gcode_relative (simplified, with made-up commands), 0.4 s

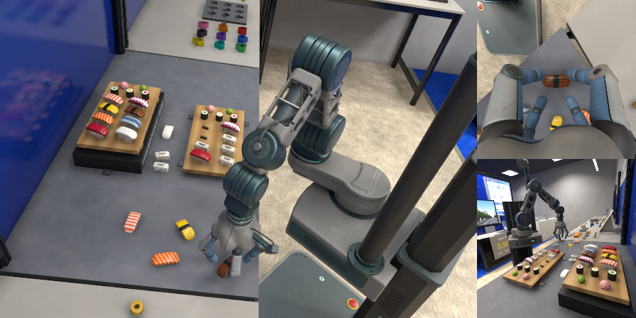R 180 378 848, 0 0 -100, 67 74 0, 62, tips 0 -41 157, 41 0 157, 0 40 157, -41 0 157. Base. Camera -125 830 1660, 44 -60 -67, -72 -68 13

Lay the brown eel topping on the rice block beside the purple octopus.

G91 G1 X-0.1 Y0.1 Z-4.6 A0.0 B0.0 C0.0 S62.2
